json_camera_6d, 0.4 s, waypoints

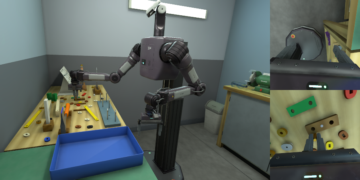R -529 64 1362, -5 96 26, 100 3 8, 10. L 84 252 887, -5 96 26, -100 -2 -9, 110. Base. Camera 1252, 5 -97 -26
{"right": {"position": [-0.529, 0.064, 1.362], "rotation": [-0.067, -0.264, 0.962, 0.997, 0.030, 0.077], "gripper": 0.010}, "left": {"position": [0.084, 0.252, 0.887], "rotation": [0.077, 0.262, -0.962, -0.996, -0.024, -0.086], "gripper": 0.110}, "base": [0.000, 0.000, 0.000]}

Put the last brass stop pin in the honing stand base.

{"right": {"position": [-0.528, 0.052, 1.358], "rotation": [-0.067, -0.264, 0.962, 0.997, 0.029, 0.077], "gripper": 0.000}, "left": {"position": [0.084, 0.252, 0.887], "rotation": [0.077, 0.262, -0.962, -0.996, -0.024, -0.086], "gripper": 0.110}, "base": [0.000, 0.000, 0.000]}
